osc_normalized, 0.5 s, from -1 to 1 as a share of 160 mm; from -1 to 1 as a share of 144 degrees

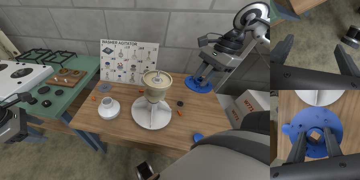R 273 -413 259, 6 19 -98, 96 -27 0, 33. L 421 216 132, 6 -25 -97, -97 -24 0, 78. Base. Camera 112 -37 516, 63 -32 -71, -45 -89 0

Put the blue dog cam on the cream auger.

[0.356, 0.598, 0.525, -0.001, 0.001, 0.108, 0.58, 0.000, 0.000, 0.000, 0.000, 0.000, 0.000, -0.42, 0.000, 0.000, 0.000]
